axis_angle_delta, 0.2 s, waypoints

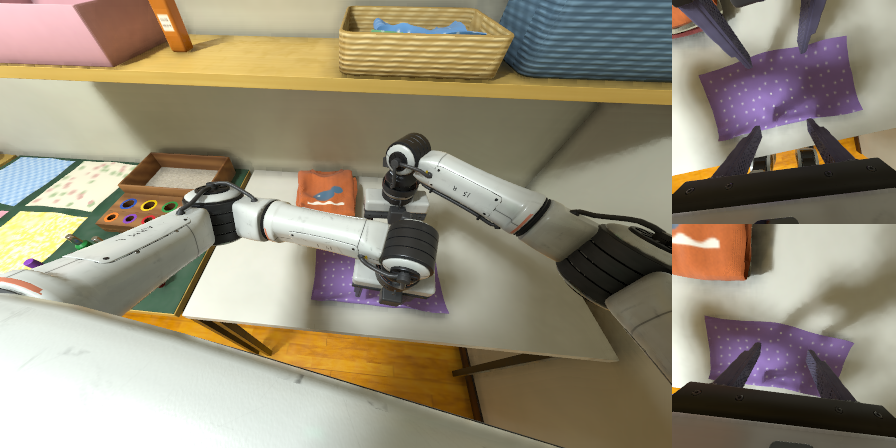R 481 -26 866, -10 -1 -100, 18 -98 0, 84. L 348 -32 864, 15 1 -99, 6 -100 -1, 84. Base. Head 14 52. Camera 143 19 1360, 60 15 -79, 24 -97 0

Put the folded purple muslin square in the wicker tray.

right position: 0.0 0.8 -0.4; rotation: -0.04 0.16 -0.99 3.0
left position: 0.3 -0.5 -0.4; rotation: 0.00 0.00 1.00 3.0
base: 0.0 0.0 0.0
